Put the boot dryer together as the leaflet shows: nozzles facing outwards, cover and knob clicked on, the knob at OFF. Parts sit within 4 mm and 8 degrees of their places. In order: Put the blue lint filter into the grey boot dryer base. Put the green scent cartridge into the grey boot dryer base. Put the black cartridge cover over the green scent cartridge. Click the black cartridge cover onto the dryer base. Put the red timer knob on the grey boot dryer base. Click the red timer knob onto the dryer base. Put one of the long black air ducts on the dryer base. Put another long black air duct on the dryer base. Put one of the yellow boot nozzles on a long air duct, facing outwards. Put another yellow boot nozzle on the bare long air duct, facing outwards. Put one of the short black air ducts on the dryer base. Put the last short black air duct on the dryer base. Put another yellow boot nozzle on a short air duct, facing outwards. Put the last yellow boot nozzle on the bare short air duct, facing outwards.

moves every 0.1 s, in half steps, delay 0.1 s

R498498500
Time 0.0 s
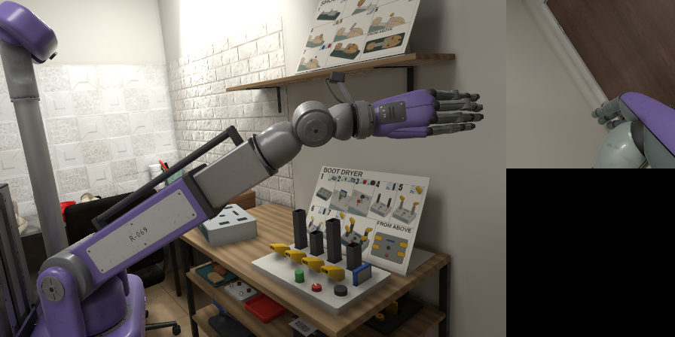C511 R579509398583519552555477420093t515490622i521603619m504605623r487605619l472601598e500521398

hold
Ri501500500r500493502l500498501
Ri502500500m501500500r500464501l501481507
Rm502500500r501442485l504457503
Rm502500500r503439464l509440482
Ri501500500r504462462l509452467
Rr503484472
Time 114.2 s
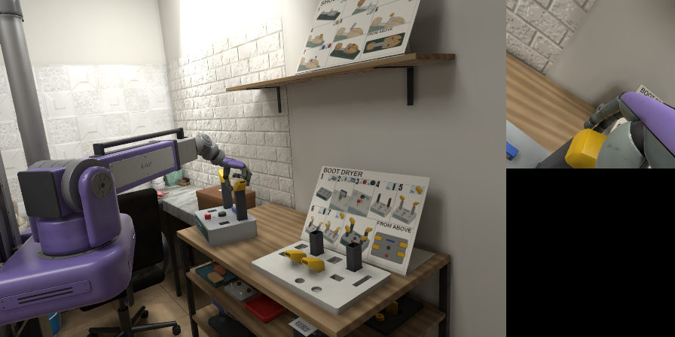C511 R477576575513599504592486536051t515514622i524579623m507580623r492530572l482531563e437530535

Rr500501503
Rr500501503l500501502
R502484496500498500500r500501503l500501502
R501460494500496500500r500501503l500501505
R505442486500488502500
R510438473500476504500l500500503
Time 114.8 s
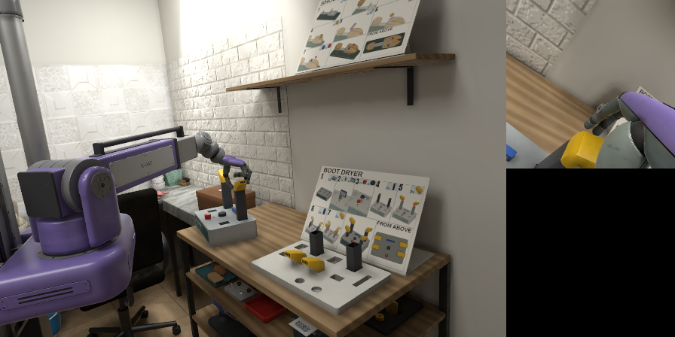C511 R477571574513599504591486538050t515515622i524580623m507580623r491531577l482533569e438525533

R516444460500464504500
R522456454498460502500
R529470449498460498500
R539482446496462496500
R553496441493462495500
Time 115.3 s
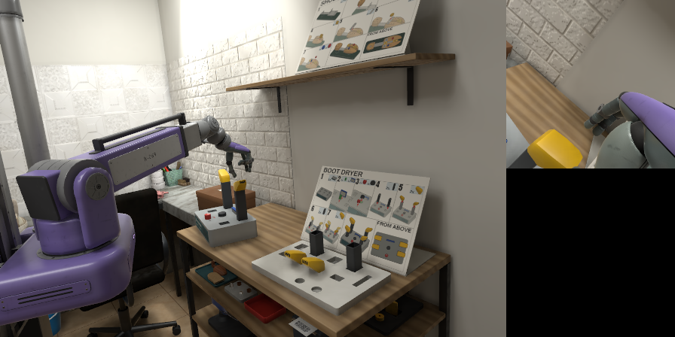C511 R482560564510599506575488565050t515515622i524580623m507580623r492532578l482532570e449516516

R564510434491462495500
R572524429491464495500
R576532427489466493500
R578538429489468493500
R578540429489468493500
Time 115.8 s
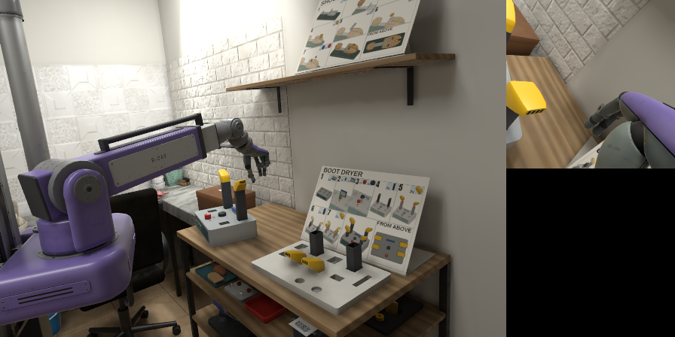C511 R500565547514599502549491587050t515515622i524580623m507580623r492532578l482532570e468521499

R576542427491468493500
R576542427493468491500
R574542427495466490500
R576542427495464488500
R574538427495464486500
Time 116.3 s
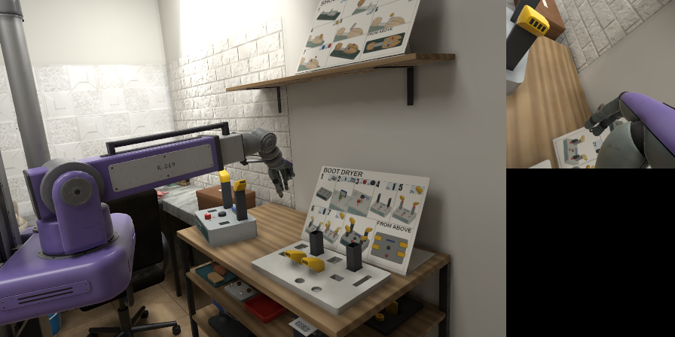C511 R520576528521598501521494598050t515515622i524580623m507580623r492532578l482532570e489530483

R574536427495464486500
R571534425495464488500
R567532425497462488500
R565530424497462488500
R563528424497462488500
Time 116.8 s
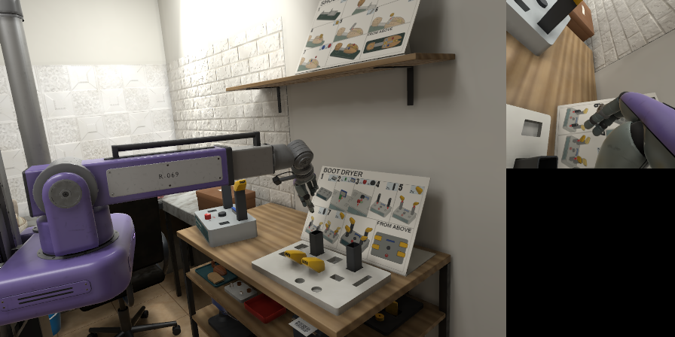C511 R539586510531595507487497599050t515515622i524580623m507580623r492532578l482532570e510537468

R561526424497462488500
R557526424499464488500
R555528423503464488500
R551528423505464487500
R546534427505468489500
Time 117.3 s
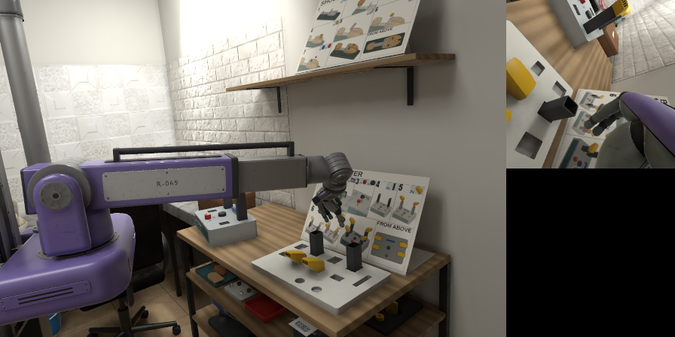C511 R555593491537591519455500589050t515515622i524580623m507580623r492532578l482532570e529545450

R535542441503474492500
R522534460503482494500
R508516481
hold
hold
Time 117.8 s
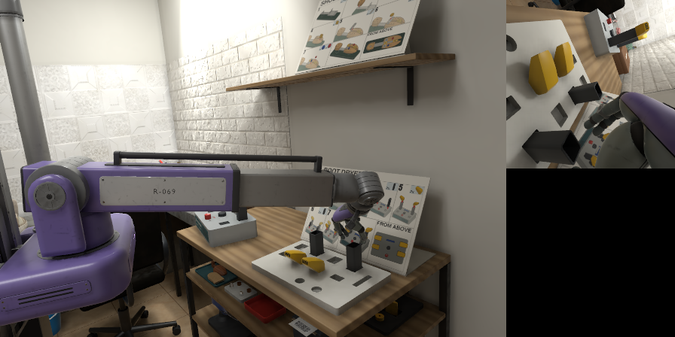C511 R561601480538588528441500580050t515515622i524580623m507580623r492532578l482532570e537551442

hold
hold
hold
R496498500
hold
hold
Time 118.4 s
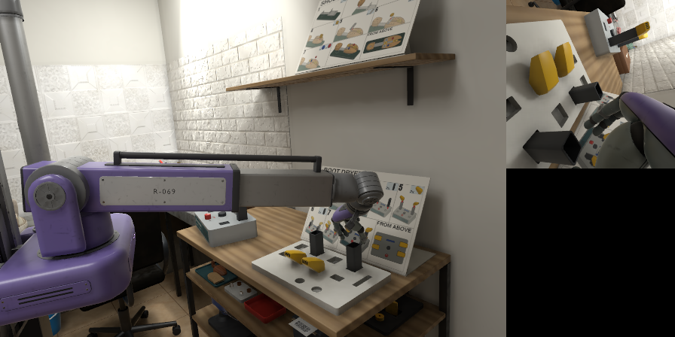C511 R561601481538588528441500581050t515515622i524580623m507580623r492532578l482532570e536551442

hold
R500518498t500503500i500497500m500496500
R500538498i500499500m500498500
R500542498t500508499i499496500m500496499r500499497l501500499
R498536498t500501500i500498500m500499500r500500499l500500501
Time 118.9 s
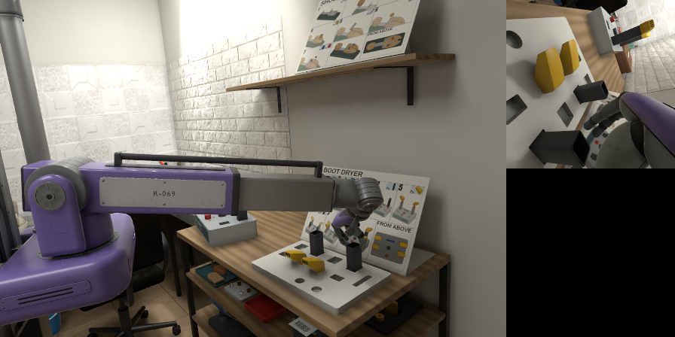C511 R561606481538588528441500581046t515517622i524578623m507577623r492532578l482532570e537555442

R498518498m500499500l500500501
R498506498t500504499i500496499m500496499r500499498l500500499
Rt500499500i500499500m499500500r499500500l500500501
Rt500500501m500501500
Rt500500501i500500501m500500501r500500501
Rt500505500i500496500m500495500
